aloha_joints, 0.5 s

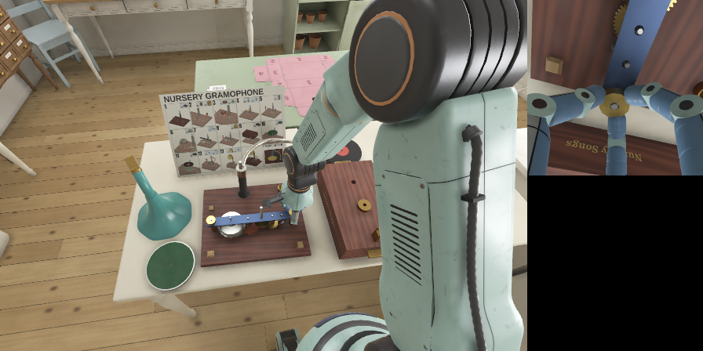R joints -9 29 126 -4 20 27, 378 61 89, 1 -1 -100, 97 -25 1, 21, tips 0 -18 146, 15 9 146, -15 11 146. Torso joints 304. Base. Head -8 54. Camera 44 200 759, 58 -8 -81, -14 -99 0
[-0.158, 0.499, 2.195, -0.069, 0.344, 0.474, 0.14, 0.000, -0.018, 0.146, 0.015, 0.009, 0.146, -0.015, 0.011, 0.146, 0.304, 0.000, 0.000, 0.000, -0.142, 0.943]

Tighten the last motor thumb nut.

[-0.161, 0.493, 2.204, -0.080, 0.336, 1.394, 0.04, 0.000, -0.003, 0.139, -0.003, -0.003, 0.134, 0.001, -0.004, 0.134, 0.304, 0.000, 0.000, 0.000, -0.144, 0.943]
